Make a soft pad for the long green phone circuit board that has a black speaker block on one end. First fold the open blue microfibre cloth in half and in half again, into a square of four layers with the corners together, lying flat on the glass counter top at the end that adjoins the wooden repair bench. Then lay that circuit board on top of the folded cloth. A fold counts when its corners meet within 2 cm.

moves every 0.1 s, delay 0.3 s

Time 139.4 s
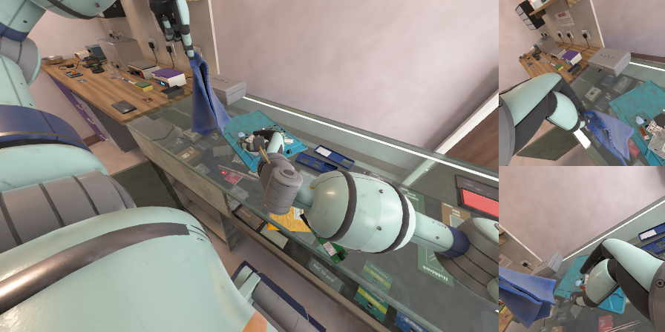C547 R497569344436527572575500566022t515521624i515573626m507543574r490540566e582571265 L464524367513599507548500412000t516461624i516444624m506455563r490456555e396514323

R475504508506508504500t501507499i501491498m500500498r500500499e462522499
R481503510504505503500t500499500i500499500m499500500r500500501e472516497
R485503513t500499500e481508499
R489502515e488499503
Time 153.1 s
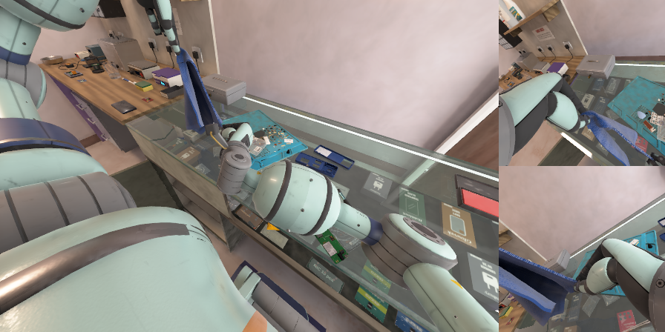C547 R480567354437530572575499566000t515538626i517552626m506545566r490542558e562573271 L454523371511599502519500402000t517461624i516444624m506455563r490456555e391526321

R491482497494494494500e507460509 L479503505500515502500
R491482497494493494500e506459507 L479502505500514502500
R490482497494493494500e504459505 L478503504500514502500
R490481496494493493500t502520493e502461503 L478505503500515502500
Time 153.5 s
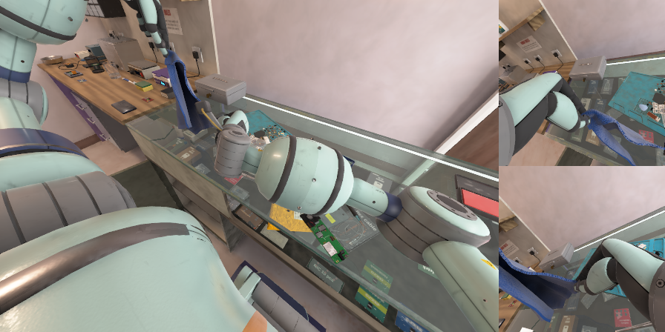C547 R476560353433541562568499573000t515538626i517551625m506545564r490543557e564557276 L445524374509600500497500400000t517462624i516444625m506455563r490456555e388534319

R489481495495493493500e501461501 L479508502500515502500i502512496e500501501
R490479494495494494500e500460499 L480512501501515502500e495509494
R490479493495495494500e498461498 L481517499501515501500e493511492
R488478492496495493500e495462496 L482519498501515502500e494511491
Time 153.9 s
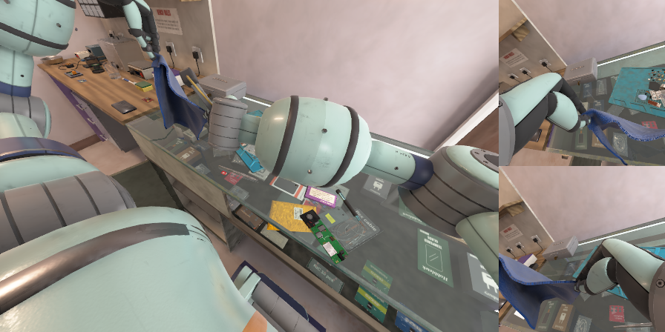C547 R471554351432553551560499580000t515538626i517551625m506545563r490543556e564539278 L436528376505600498476500403000t517462624i516444625m506455563r490456555e385541316

R488477492496495493500e495463494 L482517498501514502500
R488478491495494493500m500501499r500500499e493466493 L481519498501514502500
R489479492496495494500e493469492 L482518499501514501500
R491483494497496495500e495477493 L486514499500511501500
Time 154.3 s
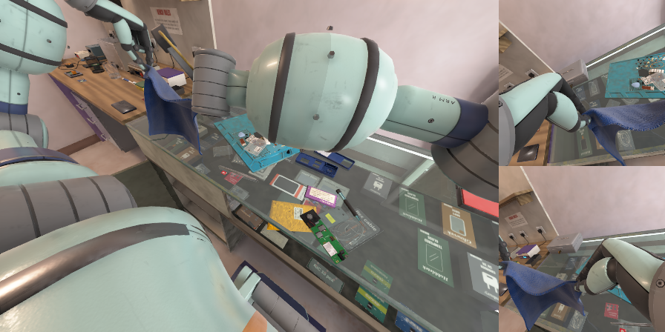C547 R467545348434562542554499584000t515538626i517551625m506545563r490543556e560520276 L428535376502600499455500411000t518462624i516445625m506455563r490456555e382548311

R494488495497497496500e497487496 L490509498500508501500
R497493497e501496498 L495504498
R499498498 L498501499
L499499499500500500500
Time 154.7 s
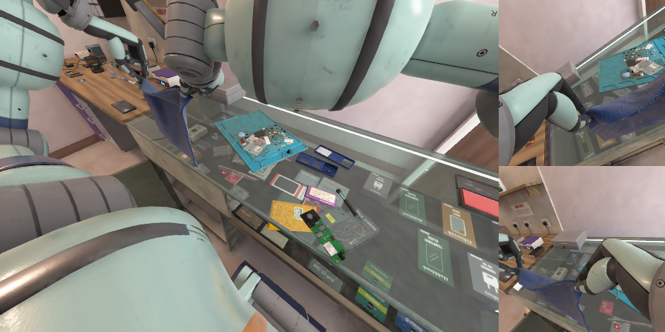C547 R463538345437570534548500588000t514538625i517551625m506546562r490543555e556507273 L422542376500600500440500420000t518461624i516444625m506455563r490456555e381553308

hold
hold
R499499498
hold
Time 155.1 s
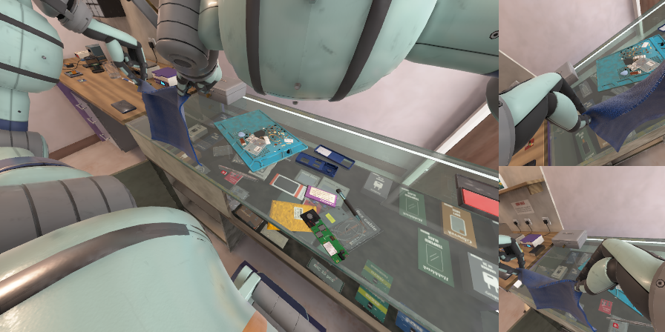C547 R463537345437570534548500588000t514538625i517551625m506546562r490543555e555506272 L422542376500600500440500420000t518461624i516444625m506455563r490456555e380553307

hold
hold
hold
hold
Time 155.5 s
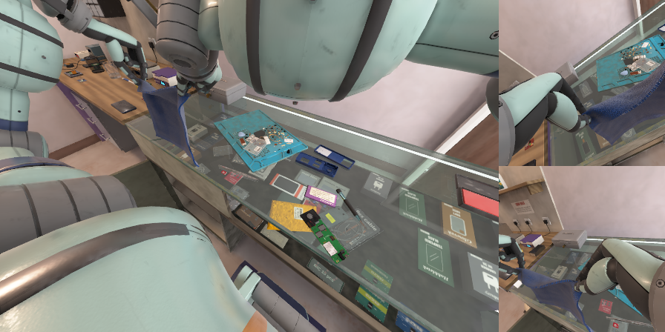C547 R463537345437570534548500588000t514538625i517551625m506546562r490543555e555506272 L422542376500600500440500420000t518461624i516444625m506455563r490456555e381553308

hold
hold
hold
hold
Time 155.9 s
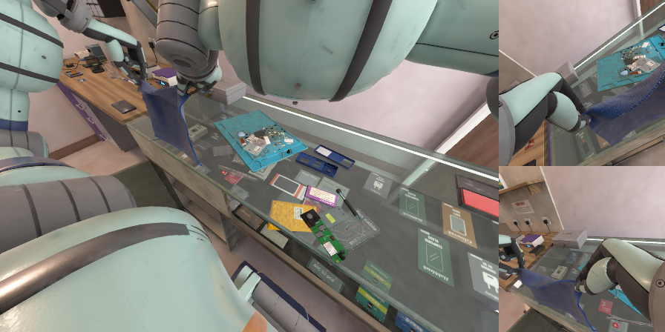C547 R463537345437570534548500588000t514538625i517551625m506546562r490543555e555506272 L422542376500600500440500420000t518461624i516444625m506455563r490456555e381553308

hold
hold
hold
hold
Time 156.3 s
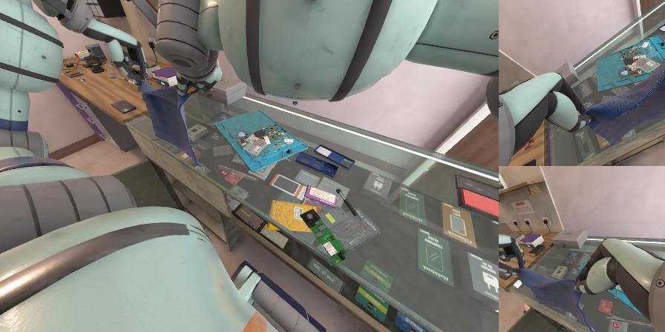C547 R463537345437570534548500588000t514538625i517551625m506546562r490543555e555506272 L422542376500600500440500420000t518461624i516444625m506455563r490456555e381553308

hold
hold
hold
hold
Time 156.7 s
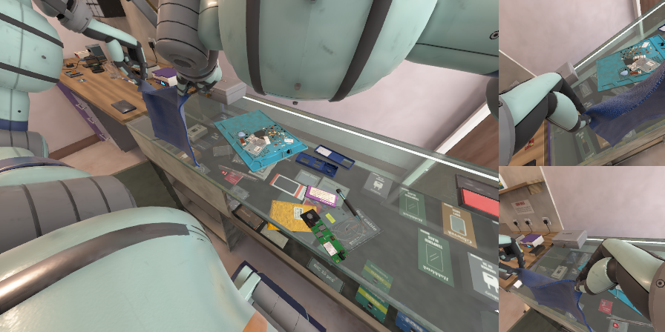C547 R463537345437570534548500588000t514538625i517551625m506546562r490543555e555506272 L422542376500600500440500420000t518461624i516444625m506455563r490456555e381553308

hold
hold
hold
hold
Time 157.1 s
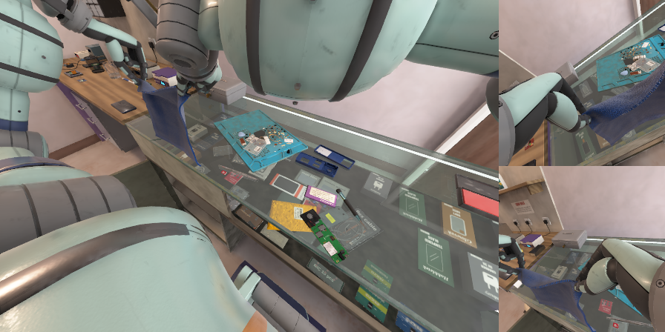C547 R463537345437570534548500588000t514538625i517551625m506546562r490543555e555506272 L422542376500600500440500420000t518461624i516444625m506455563r490456555e381553308

hold
hold
hold
hold
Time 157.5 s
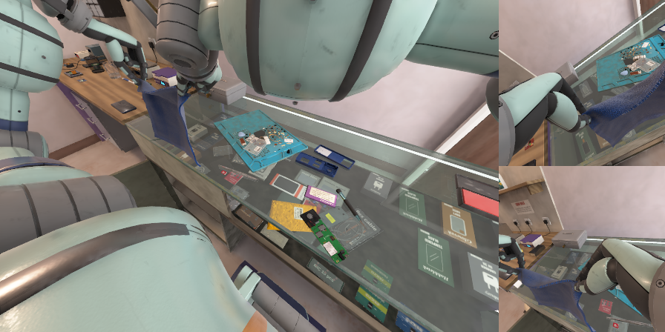C547 R463537345437570534548500588000t514538625i517551625m506546562r490543555e555506272 L422542376500600500440500420000t518461624i516444625m506455563r490456555e381553308

hold
R502507502e506503501 L502511503500501500500
R504515506e507506502 L504522507
R506520509501500500500e509513504 L505530510
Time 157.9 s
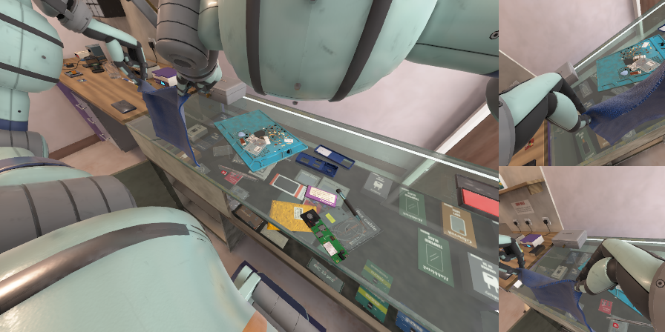C547 R463537345437570534548500588000t514538625i517551625m506546562r490543555e555506272 L422542376500600500440500420000t518461624i516444625m506455563r490456555e381553308

R509522511e510518505 L507532512
R512522515e511520505 L511529517
R516521520e512521505 L515524521
R519519523e511521505 L518521523
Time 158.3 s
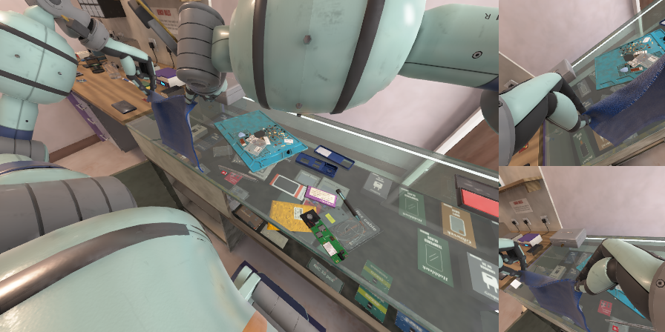C547 R466545349437570535548500588000t514538625i517551625m506546562r490543555e557509273 L424554381500600500439500421000t518461624i516444625m506455563r490456555e380557305

R519519524 L519519524
R517521521e511533506 L516520521
R514522518e509539507 L514521518
R512524515e507536505 L513523516
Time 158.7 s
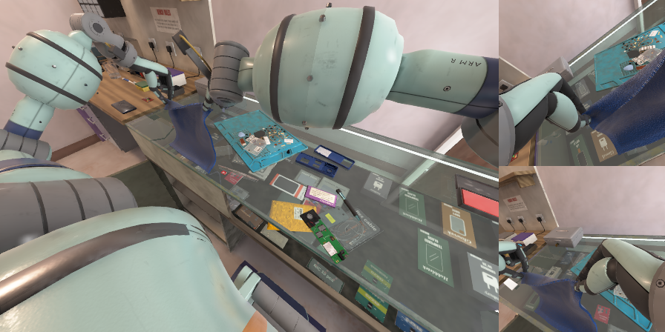C547 R474554359437570534548500588000t514538625i517551625m506546562r490543555e560516275 L432564391500600500439499421000t518461624i516444625m506455563r490456555e381554308

R511525513e503528504 L511524514
R510525513e503530502 L510524513
R510524513e503532501 L509524512
R509521511 L509521511
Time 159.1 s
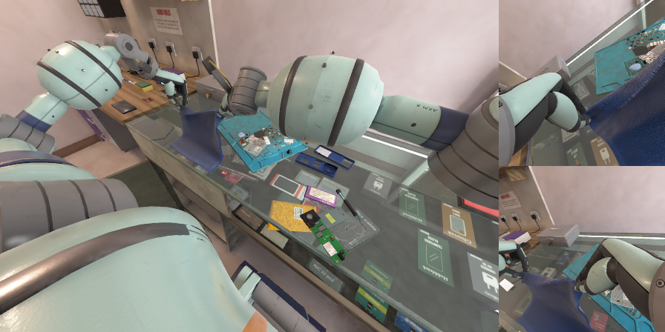C547 R480565367437570534548500588000t514538625i517551625m506546562r490543555e563529277 L438575399499600500439499421000t518461624i516444625m506455563r490456555e382550311

R507517508 L507516508
R504510503 L504509503
hold
R499499498
